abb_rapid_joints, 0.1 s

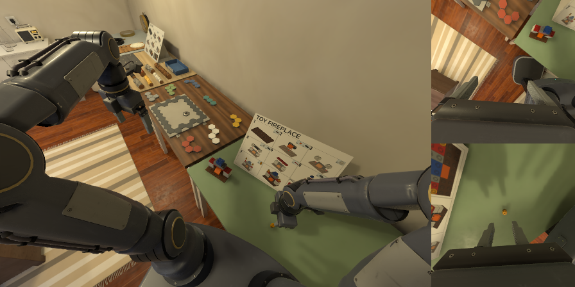R joints -35 33 -14 131 -25 26 117, 310 -101 104, 0 0 -100, -95 -32 0, 38. L joints 25 -10 -1 91 -18 90 -28, 284 438 402, 0 0 -100, 0 -100 0, 110. Torso joints 553. Base. Camera 41 33 763, 59 27 -76, 42 -91 0
T_ROB_R: MoveAbsJ [-34.8,32.8,-14.4,131.5,-25.3,26.2,117.3], vmax, fine, tool0;
T_ROB_R: g_MoveTo 38.4;
T_ROB_L: MoveAbsJ [25.2,-9.8,-1.1,90.6,-18.1,90.1,-27.7], vmax, fine, tool0;
T_ROB_L: g_MoveTo 110.0;
Set_torso [553.1];
Set_base [0.0,0.0,0.0];

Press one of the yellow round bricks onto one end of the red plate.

T_ROB_R: MoveAbsJ [-34.7,40.3,-18.1,132.4,-25.0,17.5,122.5], vmax, fine, tool0;
T_ROB_L: MoveAbsJ [25.2,-9.9,-1.0,90.7,-18.1,90.0,-27.7], vmax, fine, tool0;
Set_base [0.0,-0.1,0.0];
